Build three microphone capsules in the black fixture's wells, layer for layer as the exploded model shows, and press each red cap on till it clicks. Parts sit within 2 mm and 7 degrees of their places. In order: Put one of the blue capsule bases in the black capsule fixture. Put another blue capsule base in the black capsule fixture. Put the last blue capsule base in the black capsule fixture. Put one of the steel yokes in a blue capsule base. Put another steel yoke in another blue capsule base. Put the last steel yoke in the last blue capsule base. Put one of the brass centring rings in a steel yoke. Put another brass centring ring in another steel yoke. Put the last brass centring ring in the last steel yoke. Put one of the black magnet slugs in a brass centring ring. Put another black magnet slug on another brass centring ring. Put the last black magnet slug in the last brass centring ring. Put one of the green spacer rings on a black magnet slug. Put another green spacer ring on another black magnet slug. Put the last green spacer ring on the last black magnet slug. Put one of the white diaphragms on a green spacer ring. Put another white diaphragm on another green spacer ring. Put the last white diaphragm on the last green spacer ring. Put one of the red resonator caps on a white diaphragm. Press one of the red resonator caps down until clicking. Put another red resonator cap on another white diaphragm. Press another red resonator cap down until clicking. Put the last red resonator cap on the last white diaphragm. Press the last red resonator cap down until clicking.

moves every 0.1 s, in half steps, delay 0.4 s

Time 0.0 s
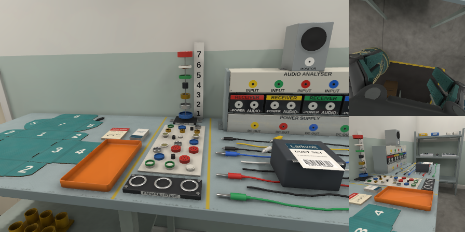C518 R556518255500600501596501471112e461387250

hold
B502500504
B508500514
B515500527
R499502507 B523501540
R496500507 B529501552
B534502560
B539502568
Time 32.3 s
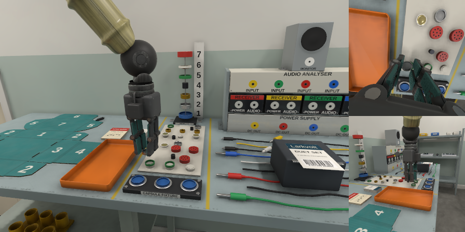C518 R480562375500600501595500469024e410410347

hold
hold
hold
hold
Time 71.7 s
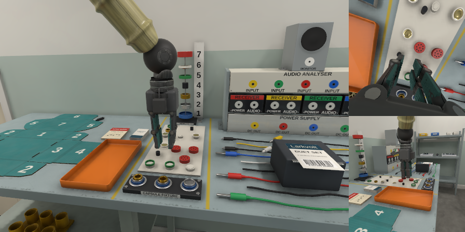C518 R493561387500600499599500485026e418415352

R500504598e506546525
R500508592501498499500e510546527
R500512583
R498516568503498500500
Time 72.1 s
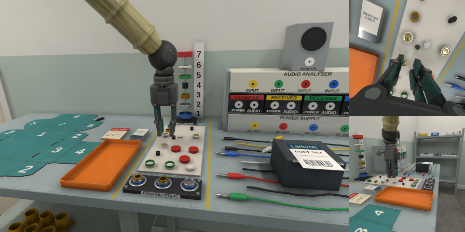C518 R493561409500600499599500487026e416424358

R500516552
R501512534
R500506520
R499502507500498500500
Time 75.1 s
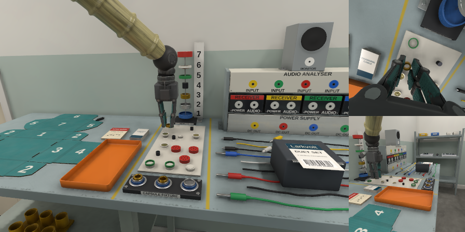C518 R494563433500600501599500489018e420439366

R519496399497504500500e514456480
R521500398e518456478
R519498399e522458480
R519498399500502500500e525460480
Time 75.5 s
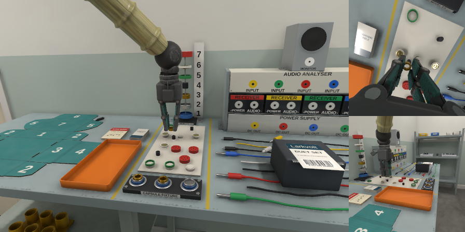C518 R497561415500600501599500488018e420429361

R519498399e531460480
R519500402497502500500e536462480
R520502408497504500500e541466481
R518504415e541470481
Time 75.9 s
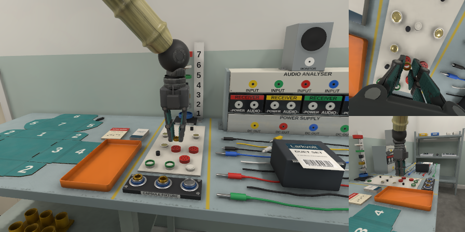C518 R501561393500600501599500486018e424419356

R514504428e537476485
R510502443499502499500e528484488
R506502465e520490494
R504502479e510496498
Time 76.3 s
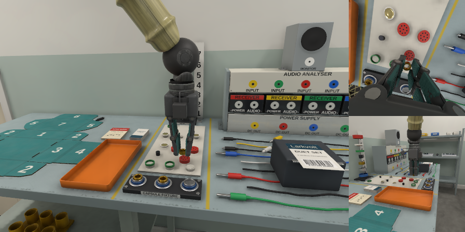C518 R506562372500600501599500484018e433410352

Re503500500
R500500497
hold
hold
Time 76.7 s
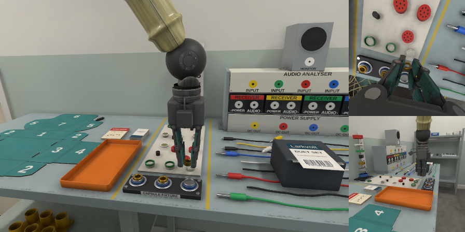C518 R508562362500600500599500483018e440406349

hold
R500500486
R498500470
R499500460
R499504455
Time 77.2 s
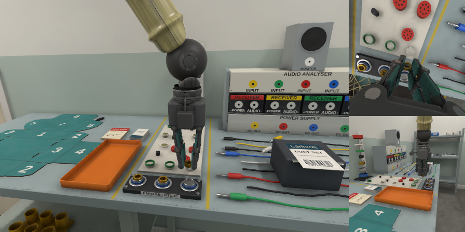C518 R508563361500600500599500483018e441406349

R498506462
R498508470e530490490
R500508483
R500508492
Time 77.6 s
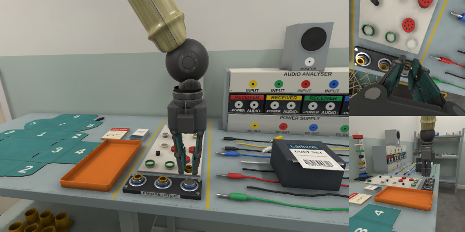C518 R508563355500600500599500483018e444404347

R500506497
R499506499
R499506499
R499506499
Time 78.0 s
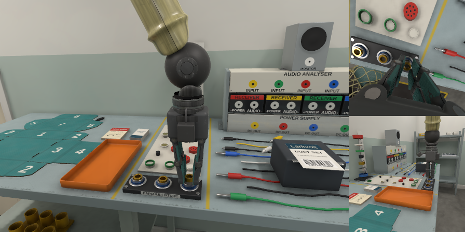C518 R508565349500600500599500483018e450401345

R500504500
hold
hold
hold
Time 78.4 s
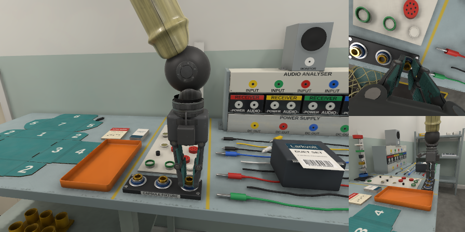C518 R508566349500600500599500483018e451402345

R499500499500500500505
hold
hold
hold
hold
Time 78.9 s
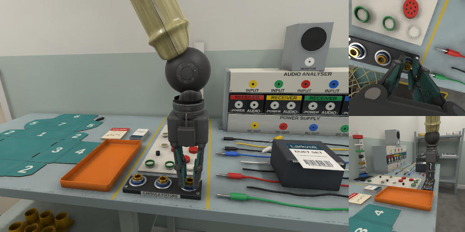C518 R508567349500600500599500483018e452403346

hold
R500484500
R497472503500500500503
R488474516e463492495
R478482534
R470490557
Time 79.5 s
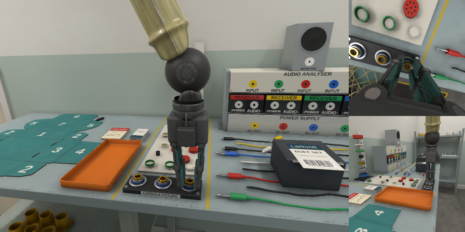C518 R508567349500600500599500483023e452403346

R460494576e423524517
R452496590e423530517
R449500593e424534518
R452508590e435538518
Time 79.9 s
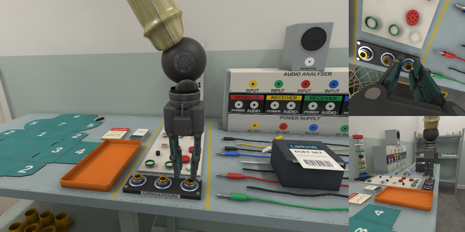C518 R506562353500600500599500483023e443401345

R455514584e448538516
R463516567501500501500
R473514551
R481510534
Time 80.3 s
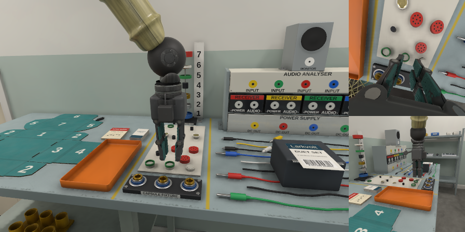C518 R496561371500600500599500483026e426408349

R489508520
R494502509
R499500501
hold
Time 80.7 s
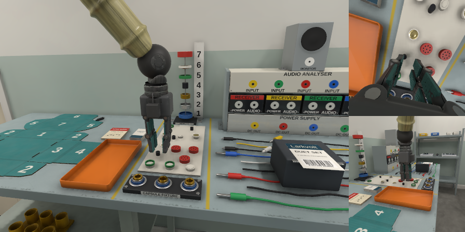C518 R488564386500600500599500483026e416416353

hold
hold
R500504500500500500487
R500508500
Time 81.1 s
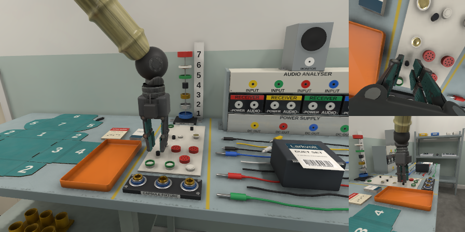C518 R486565389500600500599500483026e414418353

R500510500
R500510500
R500510497e510502504
R499510499e510500504
R500506500
